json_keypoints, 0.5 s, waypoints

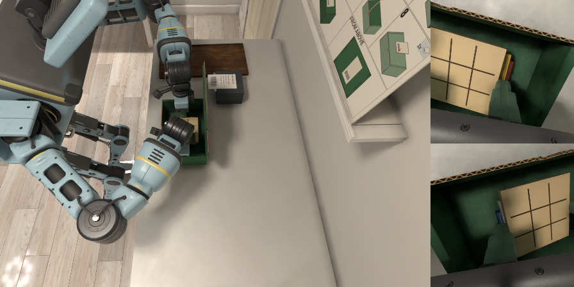R 491 -179 42, 0 30 -95, -1 95 30, 0. L 490 -48 44, 0 -12 -99, -3 99 -12, 0. Base. Camera 554 -651 898, 5 48 -87, 100 -5 3
{"right": {"points": [491.3, -215.2, 156.3, 490.9, -188.2, 39.0, 490.8, -169.1, 45.1]}, "left": {"points": [489.9, -34.0, 163.0, 489.6, -38.4, 42.7, 490.2, -58.2, 45.1]}, "base": [0.0, 0.0, 0.000]}

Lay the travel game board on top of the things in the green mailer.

{"right": {"points": [492.0, -219.4, 155.6, 490.8, -190.3, 38.7, 490.7, -171.0, 45.3]}, "left": {"points": [489.5, -29.7, 162.7, 489.7, -36.1, 42.5, 490.3, -56.4, 45.3]}, "base": [0.1, 0.0, 0.000]}
